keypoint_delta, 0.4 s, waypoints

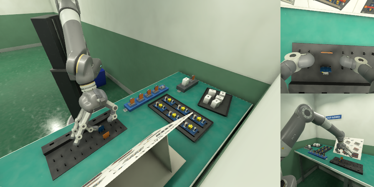R -167 467 374, 23 93 -29, -74 -3 -67, 47, tips 0 -36 158, 30 125 156, 0 34 160, -30 124 157. Base. Camera 564, 0 61 80, 100 0 0

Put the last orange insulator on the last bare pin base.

R498539500504498498497497492t500500500i500500500m500500500r500500500
